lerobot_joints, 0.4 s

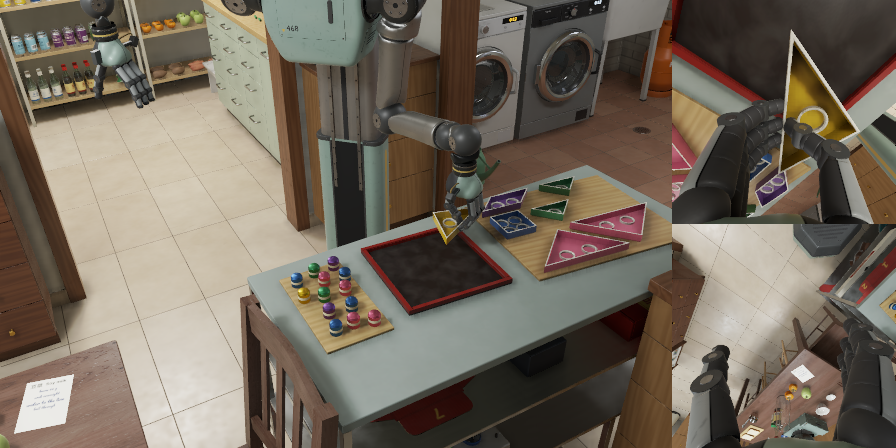R joints -29 135 26 108 -66 33 46, 490 -378 1253, 0 0 -100, 0 100 0, 126, tips 0 -75 145, 23 74 147, 0 74 147, -23 74 147. L joints -7 -12 51 119 -10 -106 34, 269 465 909, -2 2 -100, -23 -97 -1, 0, tips 0 7 144, 23 -7 146, 0 -7 146, -23 -7 146. Torso joints 907. Base. Camera 1673 758 1817, -76 -36 -54, -39 92 -6
{"right_j1.pos": -28.6, "right_j2.pos": 134.7, "right_j3.pos": 25.9, "right_j4.pos": 107.9, "right_j5.pos": -66.2, "right_j6.pos": 32.7, "right_j7.pos": 46.3, "right_grip.pos": 100, "right_thumb_x.pos": 0.0, "right_thumb_y.pos": -75.3, "right_thumb_z.pos": 145.1, "right_index_x.pos": 23.0, "right_index_y.pos": 73.6, "right_index_z.pos": 146.7, "right_middle_x.pos": 0.0, "right_middle_y.pos": 73.6, "right_middle_z.pos": 146.7, "right_ring_x.pos": -23.0, "right_ring_y.pos": 73.6, "right_ring_z.pos": 146.7, "left_j1.pos": -7.3, "left_j2.pos": -11.5, "left_j3.pos": 51.4, "left_j4.pos": 119.0, "left_j5.pos": -10.3, "left_j6.pos": -105.6, "left_j7.pos": 34.2, "left_grip.pos": 0, "left_thumb_x.pos": 0.0, "left_thumb_y.pos": 7.4, "left_thumb_z.pos": 144.1, "left_index_x.pos": 23.0, "left_index_y.pos": -7.1, "left_index_z.pos": 145.9, "left_middle_x.pos": 0.0, "left_middle_y.pos": -7.1, "left_middle_z.pos": 145.9, "left_ring_x.pos": -23.0, "left_ring_y.pos": -7.2, "left_ring_z.pos": 146.0, "t1.pos": 906.7, "forward.pos": 0.0, "left.pos": 0.0, "turn_left.pos": 0.0}

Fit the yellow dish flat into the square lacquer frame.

{"right_j1.pos": -28.6, "right_j2.pos": 134.7, "right_j3.pos": 25.9, "right_j4.pos": 107.9, "right_j5.pos": -66.1, "right_j6.pos": 32.7, "right_j7.pos": 46.3, "right_grip.pos": 100, "right_thumb_x.pos": 0.0, "right_thumb_y.pos": -75.3, "right_thumb_z.pos": 145.1, "right_index_x.pos": 23.0, "right_index_y.pos": 73.6, "right_index_z.pos": 146.8, "right_middle_x.pos": 0.0, "right_middle_y.pos": 73.6, "right_middle_z.pos": 146.8, "right_ring_x.pos": -23.0, "right_ring_y.pos": 73.6, "right_ring_z.pos": 146.8, "left_j1.pos": -10.0, "left_j2.pos": -7.6, "left_j3.pos": 29.2, "left_j4.pos": 118.0, "left_j5.pos": -8.3, "left_j6.pos": -106.6, "left_j7.pos": 63.0, "left_grip.pos": 0, "left_thumb_x.pos": 0.0, "left_thumb_y.pos": -19.8, "left_thumb_z.pos": 126.0, "left_index_x.pos": 23.0, "left_index_y.pos": 7.9, "left_index_z.pos": 139.0, "left_middle_x.pos": 0.0, "left_middle_y.pos": 7.9, "left_middle_z.pos": 139.0, "left_ring_x.pos": -23.0, "left_ring_y.pos": 7.1, "left_ring_z.pos": 138.9, "t1.pos": 906.7, "forward.pos": 0.0, "left.pos": -0.1, "turn_left.pos": 0.0}
